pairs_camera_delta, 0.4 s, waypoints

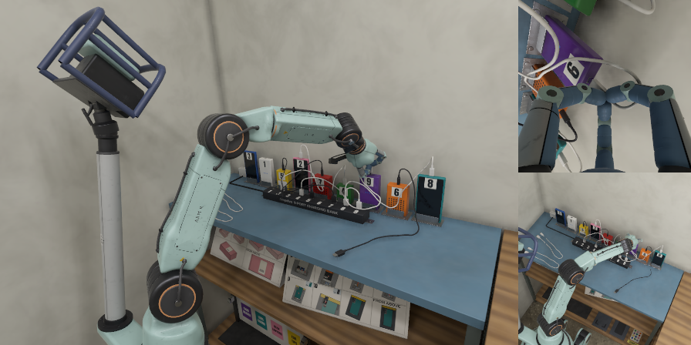R 376 -23 1013, 56 37 74, 35 -92 19, 2, tips 0 -7 131, 9 5 132, -8 4 133. Base. Camera 527, -11 -93 -34

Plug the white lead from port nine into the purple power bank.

position x=-1 y=+8 z=+3 grip=-2 thumb thumb_x=+0 thumb_y=+0 thumb_z=+0 index index_x=-5 index_y=-2 index_z=-4 middle middle_x=+5 middle_y=-2 middle_z=-4 | base forward=+0 left=+0 turn_left=+0.0
